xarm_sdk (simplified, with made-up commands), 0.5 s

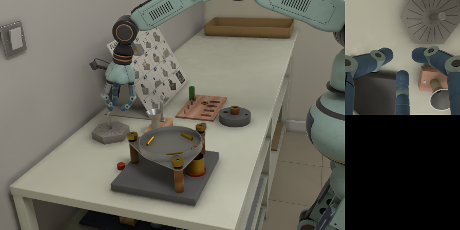R 691 194 147, 22 4 -97, -38 -92 -12, 28, tips 0 -22 147, 19 11 147, -19 11 146. Base. Camera 87 1248 647, 33 -85 -41, -94 -34 -5
arm.set_servo_cartesian([691.1, 194.2, 147.2, -172.7, -10.9, -24.1])
arm.set_gripper_position(167)
arm.move_thumb(0.0, -22.0, 146.5)
arm.move_index(19.0, 11.0, 146.7)
arm.move_middle(-19.0, 11.0, 146.5)
base.move(0.0, 0.0, 0.0)

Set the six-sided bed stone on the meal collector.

arm.set_servo_cartesian([751.8, 140.1, 130.8, -170.6, -12.9, -25.7])
arm.move_thumb(0.0, -22.4, 146.4)
arm.move_index(18.9, 10.9, 146.1)
arm.move_middle(-19.1, 11.2, 146.7)
base.move(0.0, -0.1, 0.0)
